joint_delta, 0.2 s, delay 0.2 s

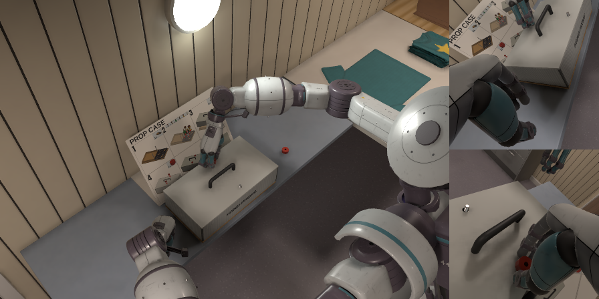R joints 105 14 -79 69 107 -73 -61, 770 138 932, 0 0 -100, -34 94 0, 23, tips 21 33 154, 30 77 154, 6 77 154. L joints 86 92 -65 110 109 -51 -35, 591 493 969, 1 0 -100, -71 70 -1, 34, tips 21 -31 154, 30 -85 155, 6 -86 155. Torso joints 435. Base. Camera -3 802 2230, 46 -44 -77, -68 -73 0

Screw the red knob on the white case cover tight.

R601573328660406768948481t503525493i499487496m500493497 L502501502501500498501499t500500500m500501500 T498 B500500500
